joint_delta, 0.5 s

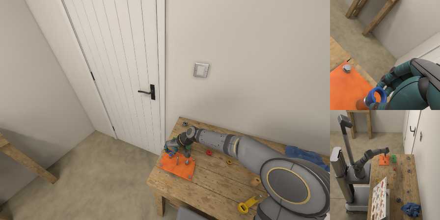R joints 16 28 56 110 15 34 -69, 369 304 66, -1 0 -100, 0 100 0, 20, tips 13 23 105, 20 56 105, 5 55 104. Torso joints 477. Base. Camera 20 193 644, 74 31 -60, 39 -92 0

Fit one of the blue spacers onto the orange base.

R491519489507492479494485t500516495i499491498m501494498 B500500500
